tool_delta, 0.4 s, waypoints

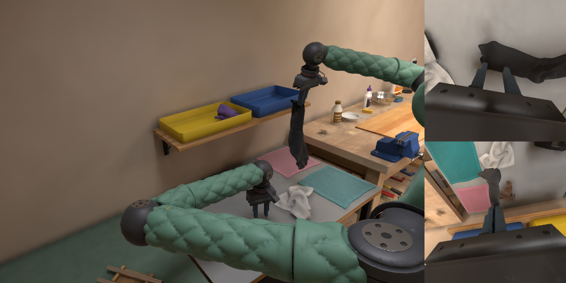R 357 388 1145, -12 98 17, -82 0 -58, 3. L 151 779 903, 0 100 0, -96 0 -26, 35. Camera 856, -3 43 90, 100 6 0

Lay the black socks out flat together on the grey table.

R500500500500500500501 L499499565
